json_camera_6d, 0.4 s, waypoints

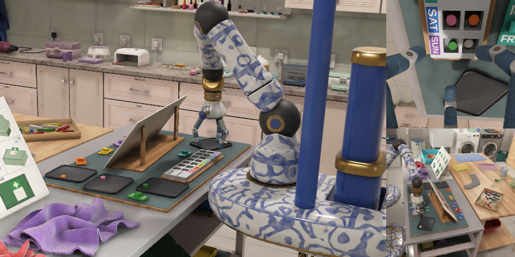R 68 46 1917, 1 97 26, -59 -20 78, 71, tips 0 -43 145, 38 22 146, -38 22 146. Base. Camera 608, 4 -96 -26
{"arm": {"position": [0.068, 0.046, 1.917], "rotation": [-0.810, 0.157, -0.564, -0.586, -0.202, 0.785], "gripper": 0.071, "thumb": [0.000, -0.043, 0.145], "index": [0.038, 0.022, 0.146], "middle": [-0.038, 0.022, 0.146]}, "base": [0.000, 0.000, 0.000]}

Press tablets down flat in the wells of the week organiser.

{"arm": {"position": [0.080, 0.068, 1.919], "rotation": [-0.808, 0.227, -0.544, -0.582, -0.161, 0.797], "gripper": 0.071, "thumb": [0.000, -0.043, 0.145], "index": [0.038, 0.022, 0.146], "middle": [-0.038, 0.022, 0.146]}, "base": [0.000, 0.000, 0.000]}
